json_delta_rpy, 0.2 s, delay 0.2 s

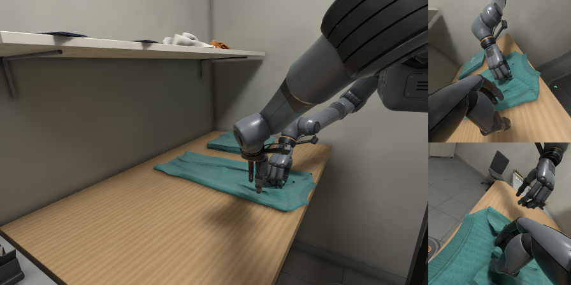R 387 20 830, 0 0 -100, 20 98 0, 34, tips 17 22 124, 26 72 125, 6 72 125, -15 72 121. L 407 200 901, 0 0 -100, -24 97 0, 39, tips 17 -19 124, 26 -75 125, 6 -74 125, -15 -75 121. Base. Camera 185 833 1251, 49 -82 -31, -86 -51 -3

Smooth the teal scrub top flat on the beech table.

{"right": {"grip": 0.24, "thumb": {"thumb_x": 0.0, "thumb_y": 4.0, "thumb_z": 0.0}, "index": {"index_x": 0.0, "index_y": -4.0, "index_z": 0.0}, "middle": {"middle_x": 0.0, "middle_y": -3.8, "middle_z": 0.0}, "ring": {"ring_x": 0.4, "ring_y": -3.7, "ring_z": 0.1}}}
